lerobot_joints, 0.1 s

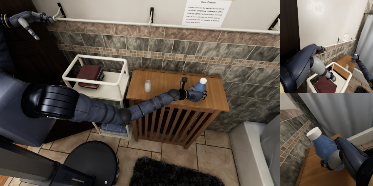R joints 20 25 52 64 -19 -26 94, 480 -811 66, 83 -38 -40, -42 -91 0, 38, tips 16 18 122, 21 70 123, 4 73 125, -12 79 122, -27 87 110. L joints 48 24 -8 124 -102 80 -134, 451 55 423, -9 -82 -57, -84 37 -39, 96, tips 15 12 123, 21 -106 124, 4 -106 125, -13 -107 122, -28 -104 102. Torso joints 831. Camera -136 -538 766, 60 12 -79, 17 -99 -2
{"right_j1.pos": 20.4, "right_j2.pos": 25.4, "right_j3.pos": 51.7, "right_j4.pos": 64.4, "right_j5.pos": -19.0, "right_j6.pos": -26.4, "right_j7.pos": 93.6, "right_grip.pos": 40, "right_thumb_x.pos": 15.6, "right_thumb_y.pos": 18.4, "right_thumb_z.pos": 122.4, "right_index_x.pos": 20.6, "right_index_y.pos": 70.3, "right_index_z.pos": 123.5, "right_middle_x.pos": 4.3, "right_middle_y.pos": 73.0, "right_middle_z.pos": 125.1, "right_ring_x.pos": -12.3, "right_ring_y.pos": 79.2, "right_ring_z.pos": 121.6, "right_little_x.pos": -27.3, "right_little_y.pos": 86.6, "right_little_z.pos": 110.0, "left_j1.pos": 48.3, "left_j2.pos": 23.6, "left_j3.pos": -7.5, "left_j4.pos": 124.4, "left_j5.pos": -102.2, "left_j6.pos": 80.4, "left_j7.pos": -133.7, "left_grip.pos": 100, "left_thumb_x.pos": 15.0, "left_thumb_y.pos": 12.0, "left_thumb_z.pos": 123.1, "left_index_x.pos": 21.1, "left_index_y.pos": -105.6, "left_index_z.pos": 124.2, "left_middle_x.pos": 3.9, "left_middle_y.pos": -106.2, "left_middle_z.pos": 125.3, "left_ring_x.pos": -12.6, "left_ring_y.pos": -106.9, "left_ring_z.pos": 121.5, "left_little_x.pos": -28.1, "left_little_y.pos": -104.4, "left_little_z.pos": 102.2, "t1.pos": 831.0}

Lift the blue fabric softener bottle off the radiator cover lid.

{"right_j1.pos": 20.4, "right_j2.pos": 25.5, "right_j3.pos": 51.6, "right_j4.pos": 64.5, "right_j5.pos": -18.9, "right_j6.pos": -26.7, "right_j7.pos": 93.6, "right_grip.pos": 24, "right_thumb_x.pos": 20.4, "right_thumb_y.pos": 64.4, "right_thumb_z.pos": 105.1, "right_index_x.pos": 20.2, "right_index_y.pos": 44.6, "right_index_z.pos": 116.4, "right_middle_x.pos": 4.9, "right_middle_y.pos": 56.6, "right_middle_z.pos": 119.1, "right_ring_x.pos": -12.0, "right_ring_y.pos": 70.8, "right_ring_z.pos": 120.5, "right_little_x.pos": -27.2, "right_little_y.pos": 86.7, "right_little_z.pos": 110.1, "left_j1.pos": 48.3, "left_j2.pos": 23.6, "left_j3.pos": -7.5, "left_j4.pos": 124.4, "left_j5.pos": -102.2, "left_j6.pos": 80.4, "left_j7.pos": -133.6, "left_grip.pos": 100, "left_thumb_x.pos": 15.0, "left_thumb_y.pos": 12.0, "left_thumb_z.pos": 123.1, "left_index_x.pos": 21.1, "left_index_y.pos": -105.6, "left_index_z.pos": 124.2, "left_middle_x.pos": 3.9, "left_middle_y.pos": -106.2, "left_middle_z.pos": 125.3, "left_ring_x.pos": -12.6, "left_ring_y.pos": -106.9, "left_ring_z.pos": 121.5, "left_little_x.pos": -28.1, "left_little_y.pos": -104.4, "left_little_z.pos": 102.2, "t1.pos": 831.0}
